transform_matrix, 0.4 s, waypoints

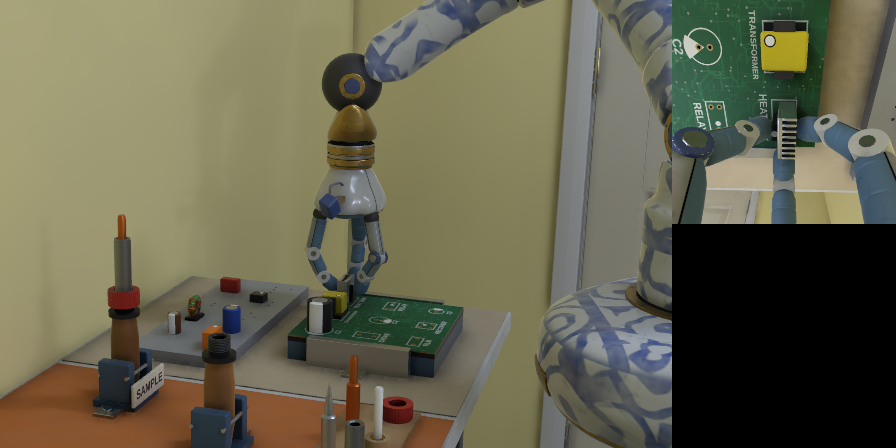R 417 -292 55, -1 2 -100, 70 -71 -2, 20, tips 0 -19 146, 16 9 146, -15 8 146. Base. Camera 419 1029 455, 1 -97 -24, -100 -2 2
matrix: 0.715 0.699 -0.011 0.417 0.699 -0.715 0.022 -0.292 0.007 -0.023 -1.000 0.055; gripper: 0.020; thumb: 0.000 -0.019 0.146; index: 0.016 0.009 0.146; middle: -0.015 0.008 0.146
base: 0.000 0.000 0.000

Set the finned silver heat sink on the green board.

matrix: 0.715 0.699 -0.011 0.417 0.699 -0.715 0.022 -0.292 0.007 -0.024 -1.000 0.068; gripper: 0.025; thumb: 0.000 -0.020 0.146; index: 0.019 0.011 0.146; middle: -0.017 0.010 0.146
